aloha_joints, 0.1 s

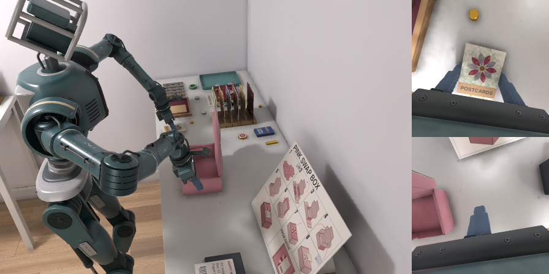R joints 95 54 -113 121 61 -66 77, 447 -213 161, 35 -1 -94, -3 -100 -1, 0. L joints 76 75 -120 108 52 -43 64, 379 394 15, 26 4 -97, 18 -98 1, 73. Torso joints 468. Base. Camera 393 -1199 1027, 7 82 -56, 99 -12 -6
[1.332, 1.309, -2.092, 1.892, 0.906, -0.748, 1.125, 0.67, 1.652, 0.938, -1.973, 2.112, 1.069, -1.150, 1.350, 0.00, 0.468, 0.000, 0.000, 0.000]

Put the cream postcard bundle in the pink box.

[1.380, 1.363, -2.065, 1.954, 0.954, -0.813, 1.072, 0.63, 1.652, 0.939, -1.973, 2.113, 1.068, -1.150, 1.350, 0.00, 0.468, 0.000, 0.000, 0.000]
